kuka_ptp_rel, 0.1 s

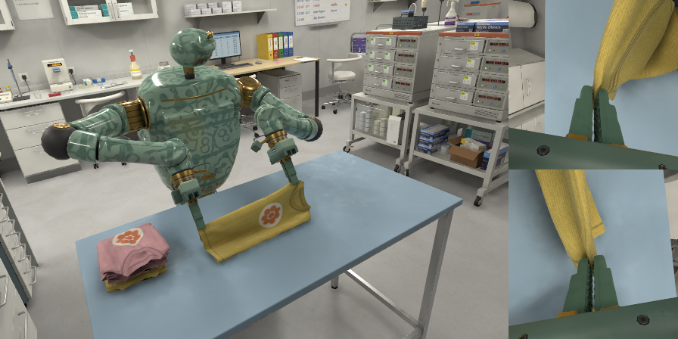R joints 113 48 -111 122 -151 80 158, 557 -195 85, 57 0 -82, 82 -9 57, 5. L joints 76 25 -58 111 84 -130 15, 584 105 133, 58 0 -82, -81 8 -58, 4. Torso joints 226. Base. Camera 1301 -435 606, -78 45 -43, 52 85 -7

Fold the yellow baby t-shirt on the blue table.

R: PTP_REL {A1 -0.29, A2 0.02, A3 -0.15, A4 0.41, A5 -0.55, A6 0.01, A7 0.20}
R: GRIP(6.5)
L: PTP_REL {A1 -0.64, A2 0.51, A3 -0.25, A4 1.00, A5 -0.34, A6 0.06, A7 0.46}
L: GRIP(6.7)
